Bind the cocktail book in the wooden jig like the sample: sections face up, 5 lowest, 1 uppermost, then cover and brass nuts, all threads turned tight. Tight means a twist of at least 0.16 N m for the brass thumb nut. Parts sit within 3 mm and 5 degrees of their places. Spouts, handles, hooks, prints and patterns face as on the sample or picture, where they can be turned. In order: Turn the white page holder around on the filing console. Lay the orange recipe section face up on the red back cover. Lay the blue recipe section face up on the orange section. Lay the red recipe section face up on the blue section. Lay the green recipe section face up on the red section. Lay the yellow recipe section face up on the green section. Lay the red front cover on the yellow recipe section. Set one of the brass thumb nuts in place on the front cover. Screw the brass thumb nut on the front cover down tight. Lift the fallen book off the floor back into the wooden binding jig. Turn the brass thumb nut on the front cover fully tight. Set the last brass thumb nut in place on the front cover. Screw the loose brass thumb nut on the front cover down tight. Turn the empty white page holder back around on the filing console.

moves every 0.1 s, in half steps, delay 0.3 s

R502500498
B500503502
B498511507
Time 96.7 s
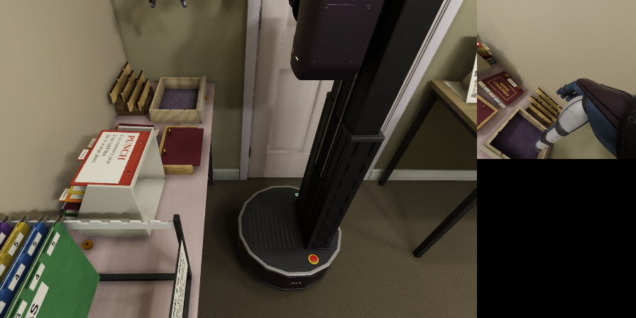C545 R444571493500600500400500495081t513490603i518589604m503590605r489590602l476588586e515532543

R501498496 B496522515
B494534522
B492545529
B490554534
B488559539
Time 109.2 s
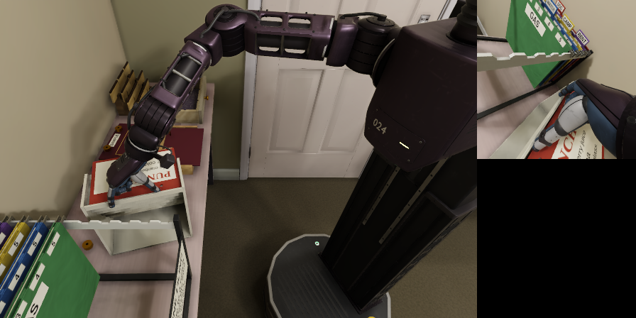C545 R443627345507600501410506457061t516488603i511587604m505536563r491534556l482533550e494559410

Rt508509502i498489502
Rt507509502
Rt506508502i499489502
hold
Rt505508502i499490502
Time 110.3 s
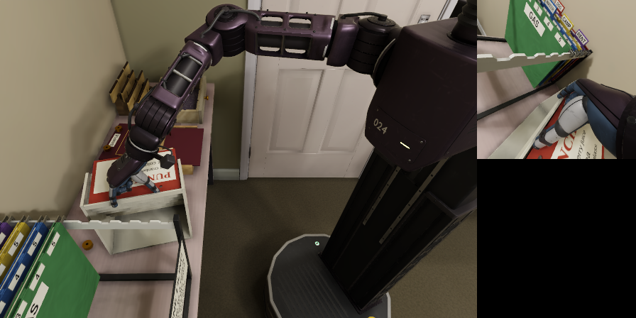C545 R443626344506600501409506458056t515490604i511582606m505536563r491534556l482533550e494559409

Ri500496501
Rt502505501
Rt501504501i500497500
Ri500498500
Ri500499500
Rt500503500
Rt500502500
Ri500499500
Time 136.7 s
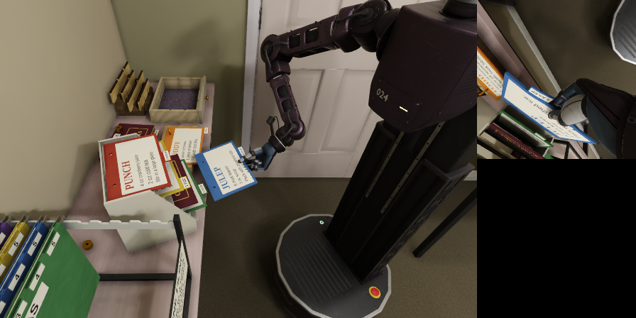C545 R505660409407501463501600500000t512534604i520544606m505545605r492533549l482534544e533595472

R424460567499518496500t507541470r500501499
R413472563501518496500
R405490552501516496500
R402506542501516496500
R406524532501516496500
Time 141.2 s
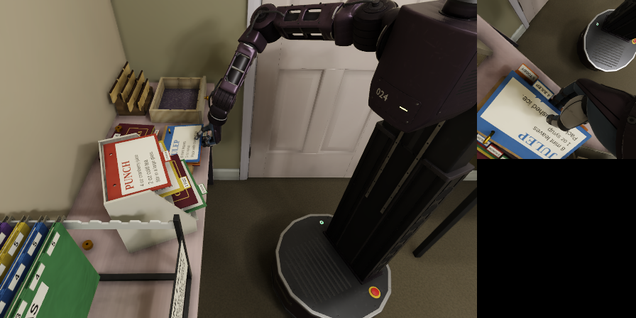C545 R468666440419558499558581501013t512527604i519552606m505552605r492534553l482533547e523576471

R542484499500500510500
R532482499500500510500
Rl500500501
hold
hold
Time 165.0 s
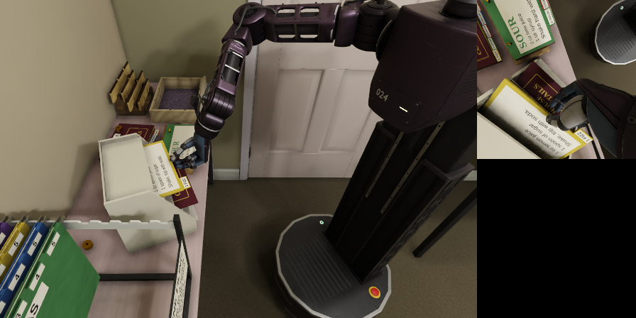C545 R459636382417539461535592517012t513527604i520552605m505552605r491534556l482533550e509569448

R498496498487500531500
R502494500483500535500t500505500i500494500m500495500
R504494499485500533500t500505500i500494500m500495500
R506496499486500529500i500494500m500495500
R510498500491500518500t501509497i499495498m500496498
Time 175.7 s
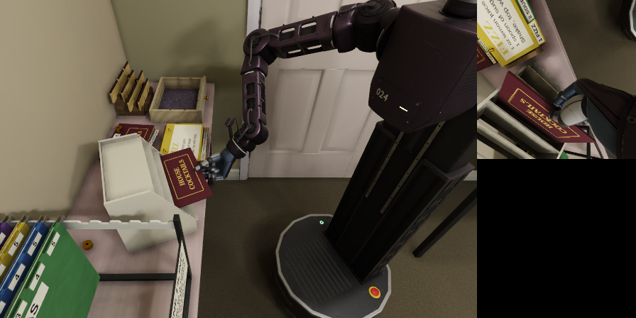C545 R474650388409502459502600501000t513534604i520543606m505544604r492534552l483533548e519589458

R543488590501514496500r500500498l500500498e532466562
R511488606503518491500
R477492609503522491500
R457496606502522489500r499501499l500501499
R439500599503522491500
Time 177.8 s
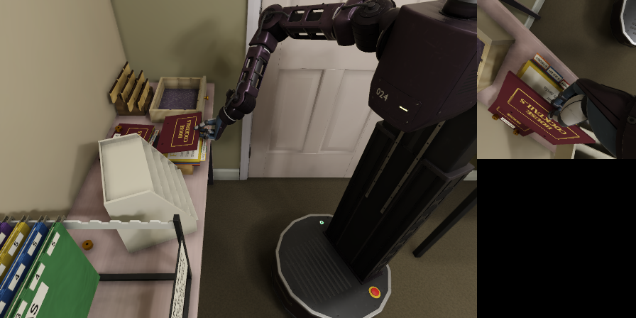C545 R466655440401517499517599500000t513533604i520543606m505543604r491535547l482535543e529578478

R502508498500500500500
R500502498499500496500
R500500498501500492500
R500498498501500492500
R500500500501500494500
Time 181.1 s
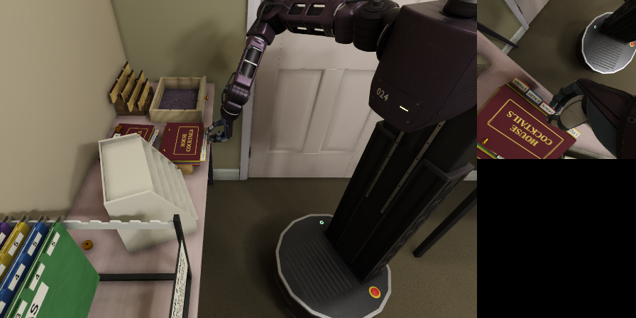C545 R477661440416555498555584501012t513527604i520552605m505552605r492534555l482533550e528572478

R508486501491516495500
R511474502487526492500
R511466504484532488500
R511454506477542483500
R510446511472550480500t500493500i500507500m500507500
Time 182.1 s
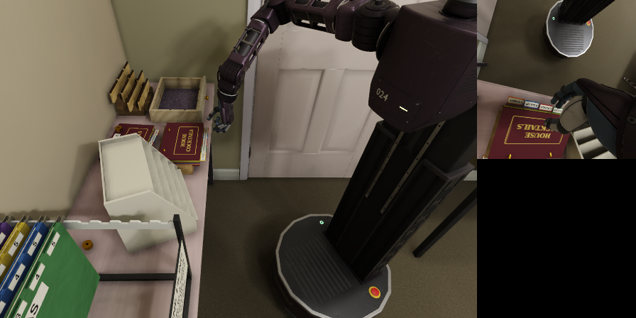C545 R481648443431570518558569456036t513516605i520564605m505564605r492534555l482532550e533567484

R507438519466566475500
R507438519464564476500
R507438521464566476500
R508438523466566475500
R508440525466566475500
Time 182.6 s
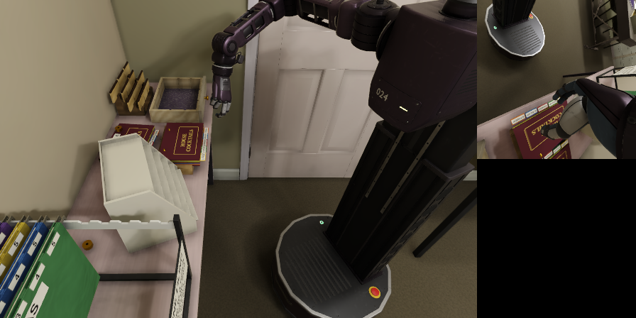C545 R483634449460588525533540414050t513508604i520570605m505571605r492534555l482532550e541562490

R506444523468558479500
R506450521472552480500
R507460519477542483500
R507470515482536487500
R506484511486526490500
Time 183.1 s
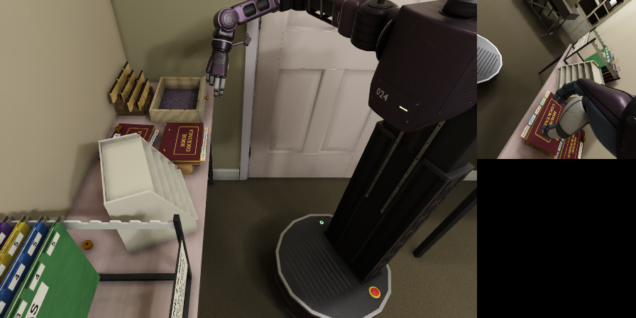C545 R486620454489599512488510401050t513508604i520570605m505571605r492534555l482532550e550560494

R503496506491518493500
R500502502495510497500
hold
hold
hold
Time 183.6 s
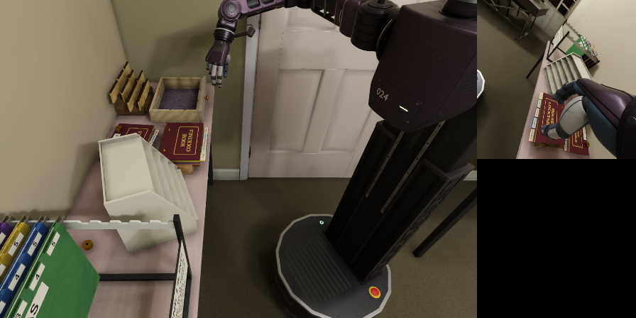C545 R487615457500600500465500406050t513508604i520570605m505571605r492534555l482532550e555559496

R502498498
hold
Rt500498501i499503501m500496499
Rt500492501i497509501m499482491e498506500
Rt500487500i495514500m499471476
Rt500485498i494514498m500473464
Rt500489498m501485472
Rm501495483
Rm501499493
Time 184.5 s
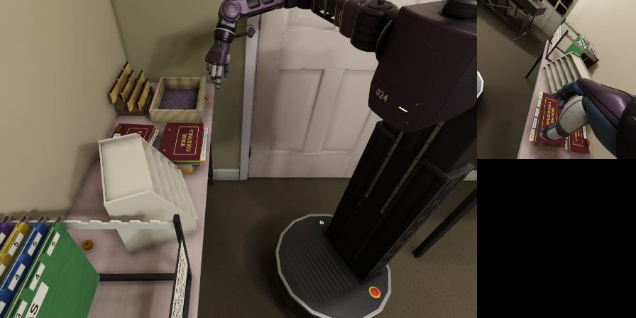C545 R487615457500600500464500407053t513500605i517580606m504552594r492534555l482532550e556560496

Rm500500496
hold
B505500503
B515501508
B527502515
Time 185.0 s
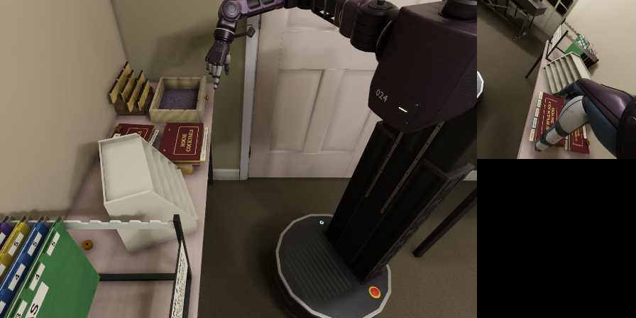C545 R487615457500600500464500407061t513489603i513588604m505537563r492534555l482532550e556560497

B538503521
B547504526
B555505530
B561506534
B567507538
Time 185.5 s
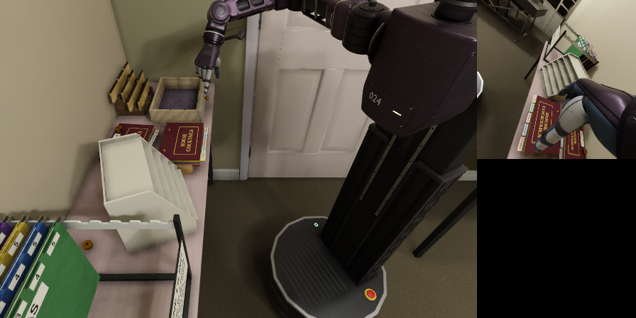C545 R477615448500600500468500405061t513489603i513588604m505537563r492534555l482532550e543560490

B569507539
B571507540
B571507540
B569507538
B565506536
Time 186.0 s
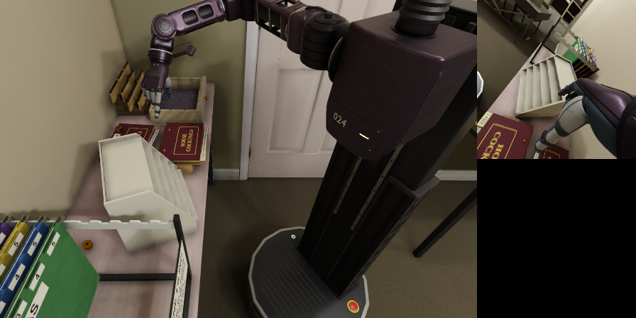C545 R444615414500600500480500402061t513489603i513588604m505537563r492534555l482532550e505560464

B558506532
B550505529
B542504523
B532502518
B521501512
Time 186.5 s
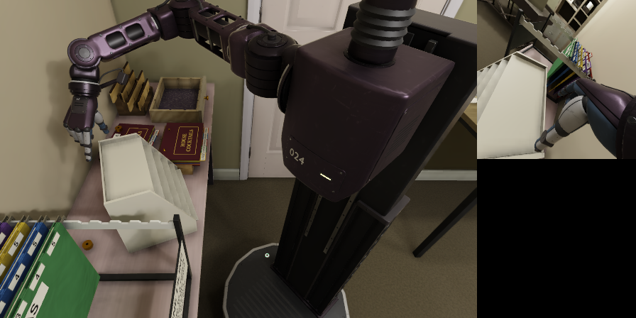C545 R413616372500600500493500400061t513489603i513588604m505537563r492534555l482532550e468560430

B510501506
hold
hold
hold
hold
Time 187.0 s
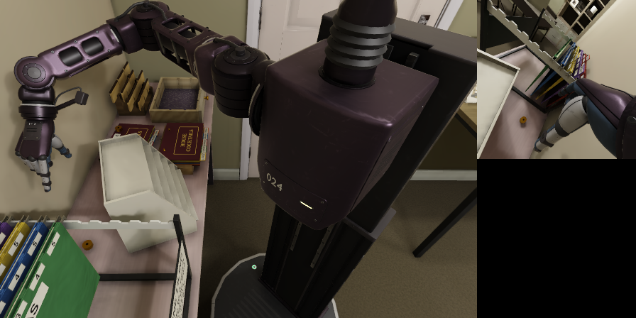C545 R401616353500600500499500400061t513489603i513588604m505537563r492534555l482532550e453560415

hold
hold
hold
R503520493501496504500t500503501i500497501
R504544487501492506500t500512501i500488501
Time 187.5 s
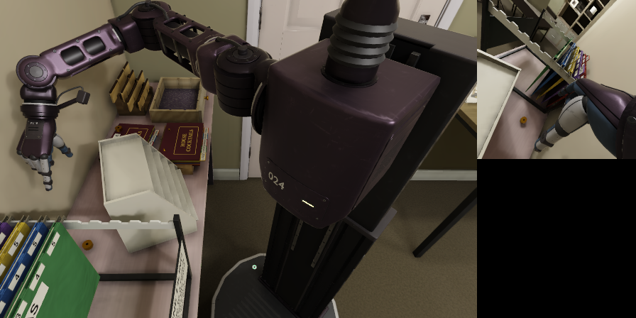C545 R402615354500600500499500400061t513489603i513588604m505537563r492534555l482532550e453560415

R503568479504484501500
R500582474507478495500t500513500i500488500
R495598468512476488500t500511500i500489500
R493610467516476485500t500513500i500488500
R495616468516474487500t500507500i500495500
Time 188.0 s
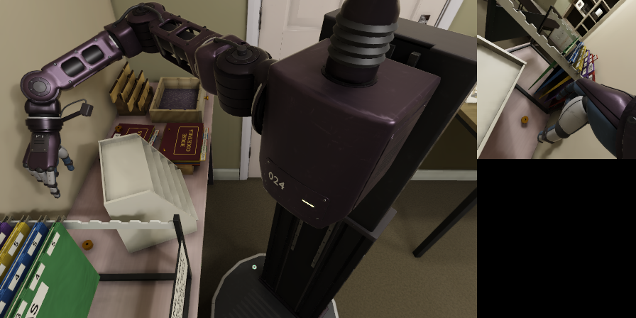C545 R402624352498600501505501400044t513500605i513577605m505537563r492534555l482532550e451560413

R500618474513472494500t501521497i501481497m500500498r500500498l500501498
R501610480505472503500t500502500i500498500m500499500r501500500l500501500
R501598484499474508500t500502500i500496500r500500501
R500582486496478511500t499494501i499507501m500500501r500500501e484542450
R498568488493482509500t500497500
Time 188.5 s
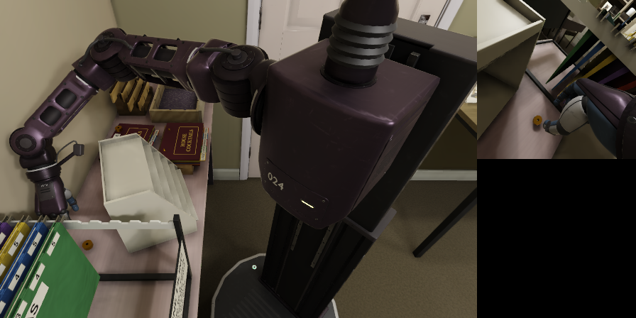C545 R401651345506599513527511404014t513521604i513557605m505537562r492534555l482533549e436568394

R496550490493488509500t500498500
R499536492495492507500i500501500
R499518496497496505500
hold
hold
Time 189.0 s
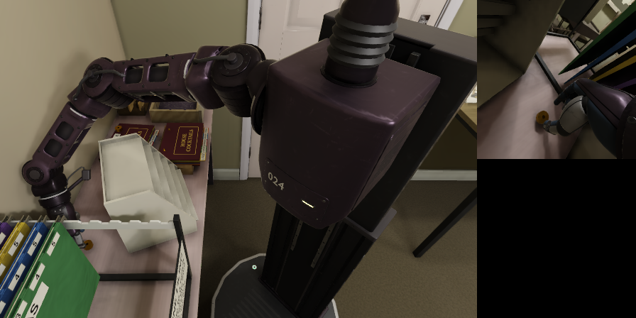C545 R400669342498600509541509409021t512516604i513563605m505537563r492534556l482533550e433579383

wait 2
R502512500
R500526500
R500536502e508540485
R500532502t500501500i500499500e508540487
R503526504t500506499i500494499m500500499r500500499e509534490
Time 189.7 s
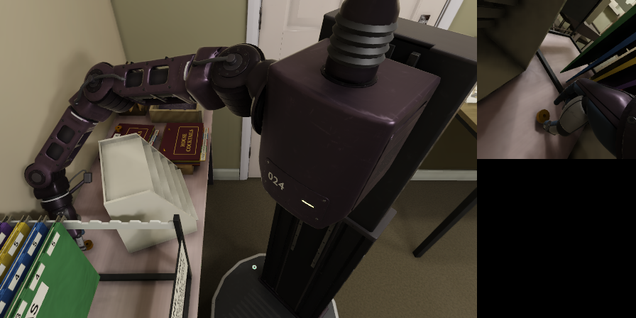C545 R400671342496600508542509410022t512516604i513563605m505537563r492534556l482533550e433581381

R502518502t500501500i500499500m500500499r499500500e505524491
Rt501507499i501493499r500500499l501500499
Rt500499500i500501500m500500501r500500501l501499500
hold
Rt500502501i499497501
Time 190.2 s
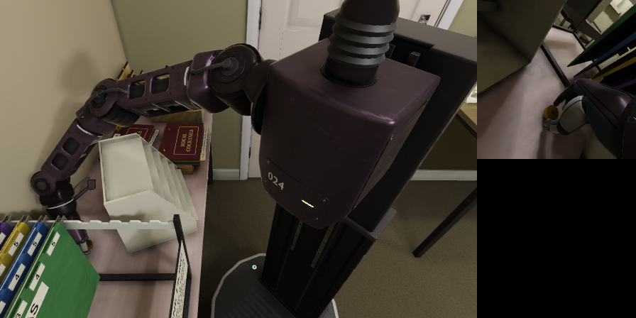C545 R400678343496600508542509410017t512519604i513560605m505536562r492534555l482533550e434589378

R502500498i499497501
Ri500496500
Rt500501500
Rt500508498i501492498m500500499r500500499
Rt501515496i502485496m500500497r500500497l500500498
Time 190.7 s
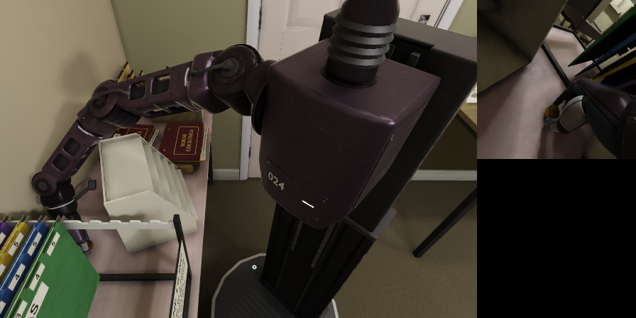C545 R400678343496600508542509410014t513521605i513557606m505536563r492534556l483533550e434589378

R500500500t502519494i503481494
R502492500m500500497l501500498
R502484500m500500497r500500498l501500498
R502472498r500500498
R502460500m500500497r500500498l500500498
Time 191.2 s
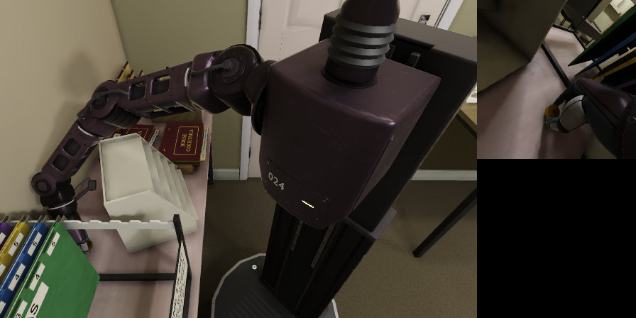C545 R400678343496600508542509410011t513523604i513555605m505536560r492534554l482533549e434589378

R503444504502504498500
R500426512504510497500m500500497r500500498l500500498
R499412516504516499500
R497404521504520501500
R500398522505522505500m500501499r500501498l500501499
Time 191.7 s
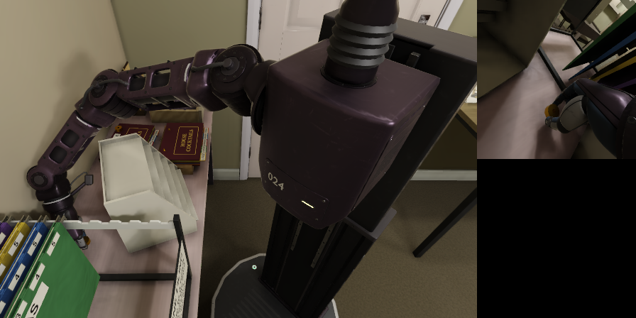C545 R400671343496600508542509409010t513523604i514555605m505537556r492533551l483533546e434584383

R500396524505522507500
R502396526506524509500
R506398527506528509500
R511400531503532508500
R513402532499532504500t503517495m500500499r499501499l500501499
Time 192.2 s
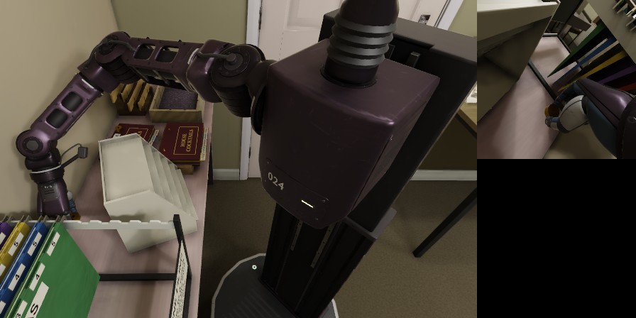C545 R399649348495599513527513405011t513523604i514555605m505537553r492534549l482533544e438569397

R516410526494528499500
R517420516489522496500e539482538
R516434501489518492500
R513446492490514489500
R509468490494508491500r500501499
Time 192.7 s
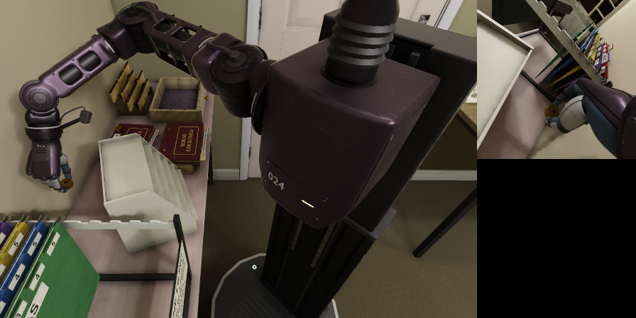C545 R401626355494599515502515401011t513523604i514555605m505538553r491535548l482534543e449559411

hold
hold
hold
hold
hold
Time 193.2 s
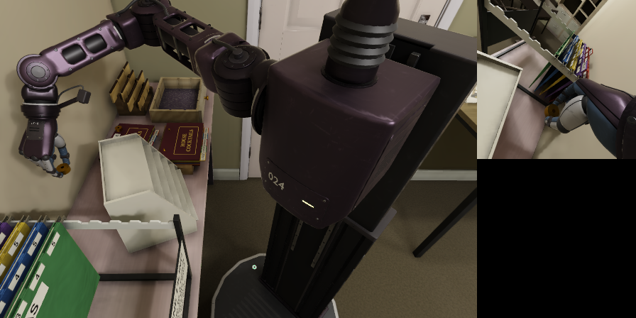C545 R404615355501600509493509401011t513523604i514555605m505537552r491536547l482535543e453557415

R501500496
hold
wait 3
Re500508502
hold
Rt503517495
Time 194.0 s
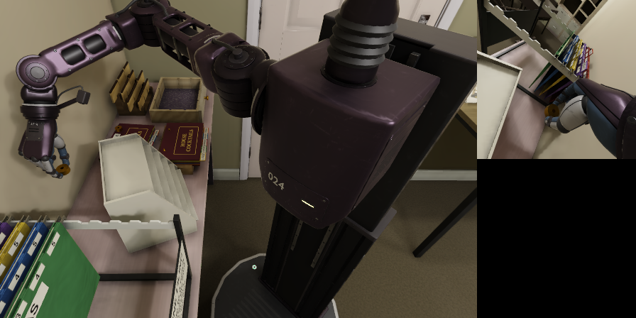C545 R403615355501600509493509401011t513523604i514555605m505537552r491536547l482535543e453557414

hold
hold
hold
hold
hold
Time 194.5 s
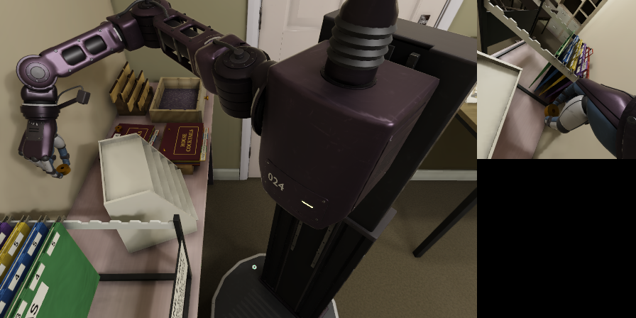C545 R403615355501600509493509401011t514523604i514555605m505537552r491536547l482535543e453558415

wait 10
B500500499
B498500493
B496500482
B494499469
B492499456
B490499446
B488500436
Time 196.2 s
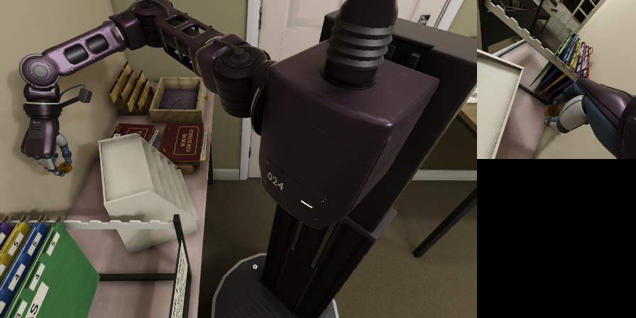C545 R404615358501600509491509401011t514523604i514555605m505537552r491536547l482535543e455558417

B486499429
B485499423
B484499419
B484500418
B485500420
